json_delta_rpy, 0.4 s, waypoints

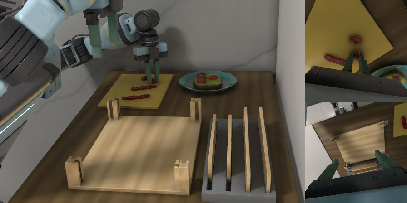R 430 45 293, 0 0 -100, 0 100 0, 110. L 412 539 26, 6 -9 -99, 83 55 0, 17. Base. Camera 765 -873 557, -23 89 -39, 97 22 -6

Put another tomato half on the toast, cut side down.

{"left": {"position": {"x": 14.1, "y": 3.4, "z": 29.2}, "rotation": {"roll": 0.0, "pitch": 0.0, "yaw": 4.5}, "grip": 0.15}}
